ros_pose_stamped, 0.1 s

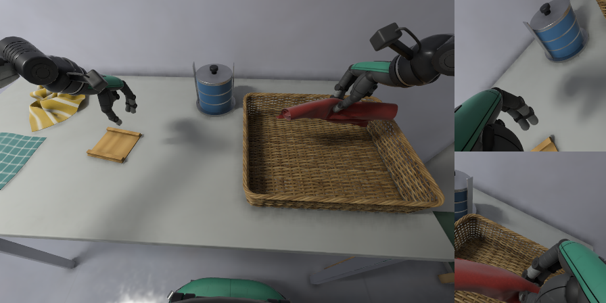R 518 -233 182, 0 27 -96, 100 1 0, 0, tips 15 39 124, 24 51 125, 6 51 125, -10 43 56, -22 41 51. L 520 304 130, 0 1 -100, -97 26 1, 35, tips 15 -22 125, 23 -72 126, 6 -72 126, -10 -40 66, -21 -39 59. Base. Head 3 46. Camera 124 4 490, 62 4 -79, 5 -100 -1
right_pose: {position: {x: 0.5176, y: -0.2334, z: 0.1818}, orientation: {x: -0.698, y: -0.702, z: -0.097, w: 0.099}}
right_gripper: {position: 0.0000}
right_thumb: {thumb_x: 0.0151, thumb_y: 0.0390, thumb_z: 0.1237}
right_index: {index_x: 0.0237, index_y: 0.0509, index_z: 0.1252}
right_middle: {middle_x: 0.0059, middle_y: 0.0507, middle_z: 0.1253}
right_ring: {ring_x: -0.0098, ring_y: 0.0431, ring_z: 0.0564}
right_little: {little_x: -0.0222, little_y: 0.0415, little_z: 0.0513}
left_pose: {position: {x: 0.5197, y: 0.3043, z: 0.1299}, orientation: {x: -0.609, y: 0.793, z: 0.005, w: 0.002}}
left_gripper: {position: 0.0355}
left_thumb: {thumb_x: 0.0148, thumb_y: -0.0215, thumb_z: 0.1249}
left_index: {index_x: 0.0235, index_y: -0.0716, index_z: 0.1259}
left_middle: {middle_x: 0.0063, middle_y: -0.0724, middle_z: 0.1256}
left_ring: {ring_x: -0.0102, ring_y: -0.0404, ring_z: 0.0656}
left_little: {little_x: -0.0212, little_y: -0.0394, little_z: 0.0592}
base: {forward: 0.0000, left: 0.0000, turn_left: 0.000}
head: {pan: 0.053, tilt: 0.802}

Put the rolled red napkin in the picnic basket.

right_pose: {position: {x: 0.5179, y: -0.2354, z: 0.1495}, orientation: {x: -0.698, y: -0.702, z: -0.097, w: 0.099}}
right_thumb: {thumb_x: 0.0165, thumb_y: 0.0547, thumb_z: 0.1177}
right_index: {index_x: 0.0216, index_y: 0.0431, index_z: 0.1221}
right_middle: {middle_x: 0.0052, middle_y: 0.0417, middle_z: 0.1203}
right_ring: {ring_x: -0.0099, ring_y: 0.0432, ring_z: 0.0561}
right_little: {little_x: -0.0219, little_y: 0.0415, little_z: 0.0514}
left_pose: {position: {x: 0.5197, y: 0.3042, z: 0.1299}, orientation: {x: -0.609, y: 0.793, z: 0.005, w: 0.002}}
left_thumb: {thumb_x: 0.0148, thumb_y: -0.0216, thumb_z: 0.1248}
left_index: {index_x: 0.0235, index_y: -0.0718, index_z: 0.1259}
left_middle: {middle_x: 0.0063, middle_y: -0.0724, middle_z: 0.1255}
left_ring: {ring_x: -0.0103, ring_y: -0.0404, ring_z: 0.0653}
left_little: {little_x: -0.0209, little_y: -0.0395, little_z: 0.0593}
